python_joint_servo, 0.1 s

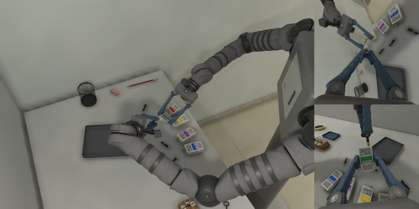R joints 34 42 -59 114 -142 34 -17, 532 -6 136, 50 76 -42, 87 -46 19, 44. L joints 53 22 -38 68 -122 117 161, 574 64 186, -27 -76 -59, 8 59 -80, 7. Camera 407 789 1170, 13 -63 -76, -98 -20 0
right.servo_j([0.595, 0.737, -1.027, 1.990, -2.476, 0.599, -0.297])
right.gripper.move(0.044)
left.servo_j([0.917, 0.387, -0.655, 1.179, -2.127, 2.049, 2.806])
left.gripper.move(0.007)

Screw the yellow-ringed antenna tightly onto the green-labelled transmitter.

right.servo_j([0.594, 0.738, -1.026, 1.990, -2.474, 0.597, -0.297])
right.gripper.move(0.035)
left.servo_j([0.917, 0.388, -0.657, 1.183, -2.127, 2.046, 2.793])
left.gripper.move(0.000)
